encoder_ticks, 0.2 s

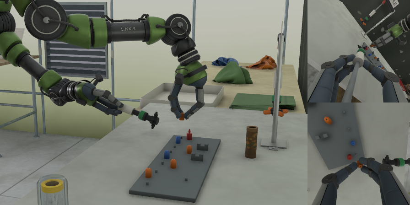R joints -13 22 70 -20 -69 -135, 614 -114 86, -15 10 -98, -87 46 18, 4, tips 0 -11 145, 12 9 147, -12 11 146. L joints -25 -20 76 149 -51 -17, 430 18 73, 88 -35 -31, -5 -73 68, 10, tips 0 15 144, 12 -16 147, -12 -8 145. Torso joints 820. Base. Camera 454 -1258 380, 6 97 -22, 100 -6 1
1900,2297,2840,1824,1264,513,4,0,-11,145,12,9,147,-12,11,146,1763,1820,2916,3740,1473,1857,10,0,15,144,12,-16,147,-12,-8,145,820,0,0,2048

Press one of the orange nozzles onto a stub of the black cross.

1874,2260,2902,1907,1259,384,0,0,-6,143,12,4,145,-12,7,145,1766,1877,2770,3770,1347,1773,0,0,-17,125,12,20,125,-12,13,134,820,0,0,2048
